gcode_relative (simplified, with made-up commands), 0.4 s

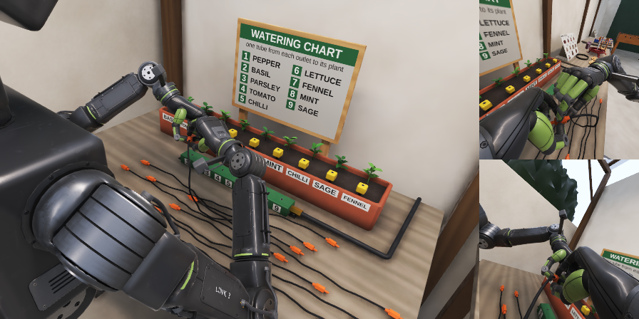R 452 39 224, 17 76 -63, 31 56 77, 7, tips 15 31 123, 16 62 124, 6 44 73, -10 40 65, -21 39 59. L 458 40 205, -47 -47 -75, -72 69 2, 5, tips 16 -27 105, 20 -50 107, 6 -45 62, -10 -43 56, -22 -42 51. Base. Camera -97 -470 664, 70 45 -56, 58 -81 8

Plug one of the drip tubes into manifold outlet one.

T1 G91 G1 X0.0 Y0.0 Z0.0 A0.0 B0.0 C0.0 S10.8
T1 M100 (thumb) -0.9 -6.1 1.9
T1 M100 (index) -0.7 6.6 1.9
T1 M100 (middle) 0.2 0.2 0.9
T1 M100 (ring) 0.1 -0.1 0.7
T1 M100 (little) -0.2 0.1 0.4
T2 G91 G1 X0.0 Y0.0 Z0.0 A0.0 B0.0 C0.0 S0.0
T2 M100 (thumb) 0.8 -1.4 0.6
T2 M100 (index) 0.5 1.9 -0.2
T2 M100 (middle) 0.0 0.0 1.1
T2 M100 (ring) 0.1 0.2 1.2
T2 M100 (little) -0.4 1.0 1.2
